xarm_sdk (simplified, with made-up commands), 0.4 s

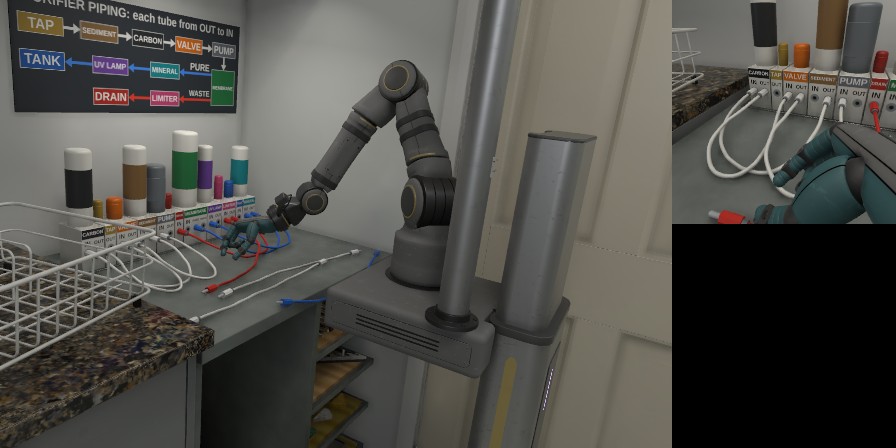R 442 153 74, 0 71 -70, 100 0 0, 11, tips 13 23 104, 13 56 105, 6 36 62. Base. Camera -292 973 447, 49 -84 -26, -85 -52 9
arm.set_servo_cartesian([441.9, 152.5, 74.4, -179.7, -45.3, 89.9])
arm.set_gripper_position(112)
arm.move_thumb(12.7, 22.8, 104.4)
arm.move_index(13.0, 55.8, 105.4)
arm.move_middle(5.7, 36.2, 62.0)
base.move(0.0, 0.0, 0.0)

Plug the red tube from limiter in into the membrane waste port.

arm.set_servo_cartesian([444.1, 188.4, 27.2, -179.8, -45.4, 92.7])
arm.set_gripper_position(118)
arm.move_thumb(12.8, 22.0, 104.3)
arm.move_index(13.0, 56.3, 105.4)
arm.move_middle(5.7, 36.9, 61.7)
base.move(0.1, 0.1, 0.0)
